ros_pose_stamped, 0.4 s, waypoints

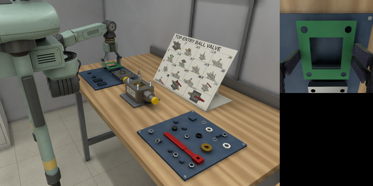R 632 444 37, 0 0 -100, 100 0 0, 95. Base. Camera 73 -834 534, 46 76 -46, 85 -52 0
pose: {position: {x: 0.6316, y: 0.4440, z: 0.0370}, orientation: {x: -0.708, y: -0.707, z: 0.000, w: 0.000}}
gripper: {position: 0.0955}
base: {forward: 0.0000, left: 0.0000, turn_left: 0.000}

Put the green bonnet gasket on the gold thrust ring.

pose: {position: {x: 0.6196, y: 0.3317, z: 0.1087}, orientation: {x: -0.708, y: -0.707, z: 0.000, w: 0.000}}
gripper: {position: 0.0925}
base: {forward: -0.0002, left: 0.0002, turn_left: 0.000}
